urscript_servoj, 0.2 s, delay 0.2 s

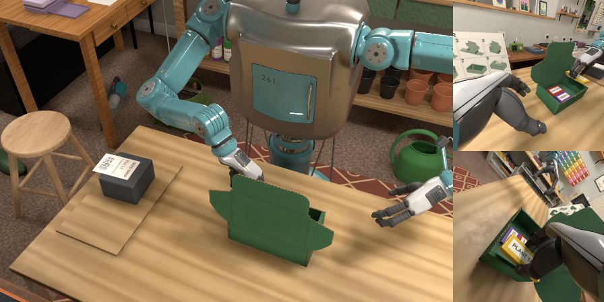R joints 73 17 -60 98 66 -74 -17, 512 30 830, 10 -2 -100, 14 99 0, 40, tips 15 19 124, 21 74 125, 5 74 125. L joints 28 99 -37 103 159 -42 -30, 449 365 877, -15 -69 -71, -98 21 0, 75, tips 15 -2 124, 21 -92 126, 4 -92 125. Torso joints 185. Base. Camera 1248 335 1728, -66 -32 -68, -42 91 -2
servoj([1.2692, 0.3026, -1.0501, 1.7057, 1.1487, -1.2905, -0.2956]) # right
rq_move(150) # right
set_thumb([0.015, 0.019, 0.124]) # right
set_index([0.021, 0.074, 0.125]) # right
set_middle([0.005, 0.074, 0.125]) # right
servoj([0.4805, 1.7333, -0.6421, 1.8051, 2.7738, -0.7252, -0.5257]) # left
rq_move(55) # left
set_thumb([0.015, -0.002, 0.124]) # left
set_index([0.021, -0.092, 0.126]) # left
set_middle([0.004, -0.092, 0.125]) # left
set_torso([0.185])
set_base([0.000, 0.000, 0.0000])

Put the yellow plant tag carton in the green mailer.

servoj([1.3348, 0.0354, -1.0982, 1.3910, 1.1661, -1.2438, -0.4489]) # right
rq_move(189) # right
set_thumb([0.016, 0.035, 0.121]) # right
set_index([0.021, 0.063, 0.123]) # right
set_middle([0.005, 0.068, 0.124]) # right
servoj([0.4810, 1.7341, -0.6428, 1.8065, 2.7750, -0.7240, -0.5260]) # left
set_thumb([0.015, -0.002, 0.125]) # left
set_middle([0.004, -0.093, 0.125]) # left
set_base([0.000, 0.000, 0.0001])
